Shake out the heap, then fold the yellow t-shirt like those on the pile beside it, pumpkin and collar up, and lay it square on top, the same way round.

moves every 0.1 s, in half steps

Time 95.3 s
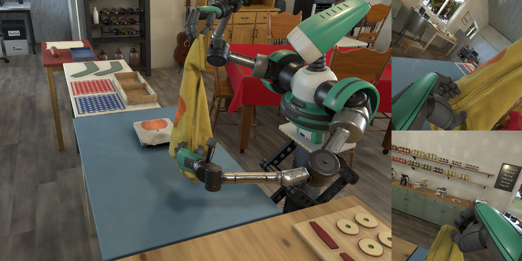C527 R504559530479578441418453467000t518544621i521559625m504557625r487553622l472555609e529595626 L503649509520517596598500480036t515478624i521427625m504427625r488426622l473424609e601640468

L506500538t500501500i500501500r500501500l500501500
L506500531
L506500523i500499500
L503500512
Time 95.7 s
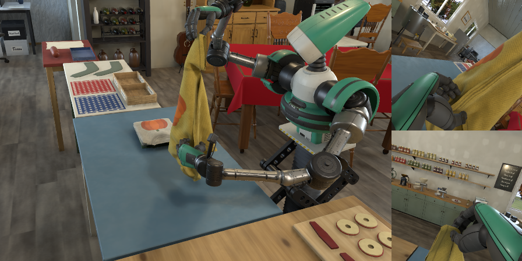C527 R504559531479578441418453467000t518544621i521559625m504557625r487553622l472555609e529595626 L504649516520517596598500480035t515478624i521428625m504428625r488427622l473425609e602642468

L501500504
hold
hold
hold
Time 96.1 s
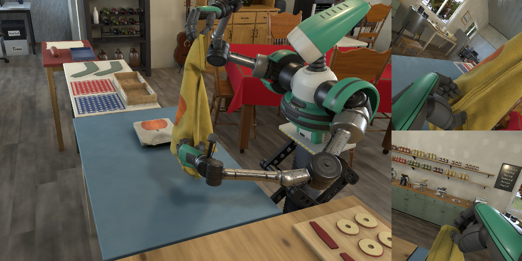C527 R504559530479578441418453467000t518544621i521559625m504557625r487553622l472555609e529595626 L504650516520517596598500480036t515479624i521428625m504428625r488427622l473425609e602642468

hold
hold
hold
hold
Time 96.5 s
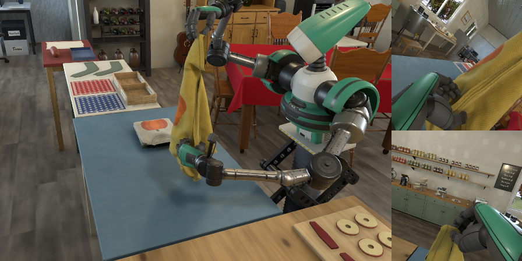C527 R504559530479578441418453467000t518544621i521559625m504557625r487553622l472555609e529595626 L504650516520517596598500480036t515479624i521428625m504428625r488427622l473425609e602642468

hold
hold
hold
hold
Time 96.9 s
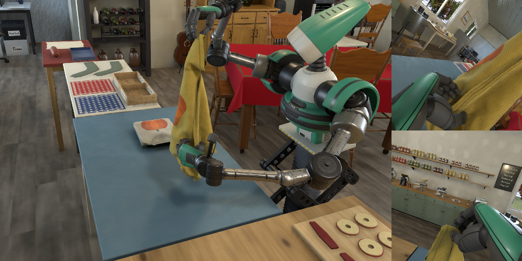C527 R504559530479578441418453467000t518544621i521559625m504557625r487553622l472555609e529595626 L504650516520517596598500480036t515479624i521428625m504428625r488427622l473425609e602642468

hold
hold
hold
hold
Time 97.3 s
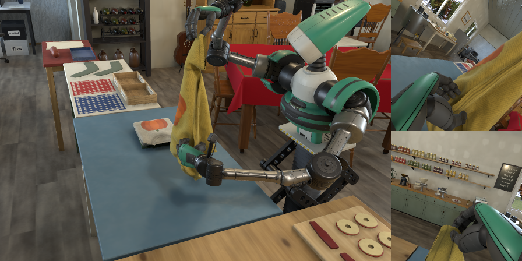C527 R504559530479578441418453467000t518544621i521559625m504557625r487553622l472555609e529595626 L504650516520517596598500480036t515479624i521428625m504428625r488427622l473425609e602642468

hold
hold
hold
hold
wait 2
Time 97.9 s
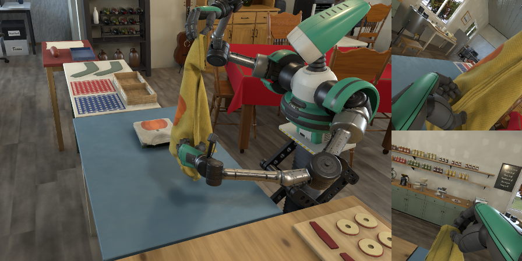C527 R504559530479578441418453467000t518544621i521559625m504557625r487553622l472555609e529595626 L504650516520517596598500480036t515479624i521428625m504428625r488427622l473425609e602642468

hold
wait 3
Lt500499500i500501500m500501500r500502500l500501500
Lt500497500r500506500l500506500
L501498502t500500501r500501500l500501500
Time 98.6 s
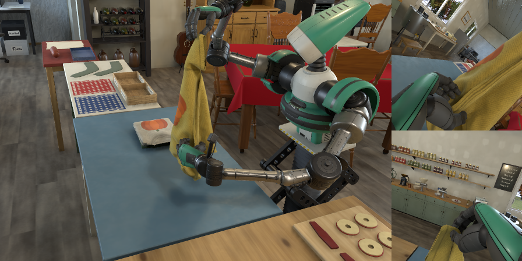C527 R504559530479578441418453467000t518544621i521559625m504557625r487553622l472555609e529595626 L504650516520517596598500480034t515478624i521428625m504428625r488429622l473426609e602642468

Lt500497500i500502500m500501500r500504500l500504500
Lt501489498i500506499m500503499r500503500l500504500
Lt500498500i500503500m500503500r500501500l500501500
Lt500496499m500501500r500502500l500503500
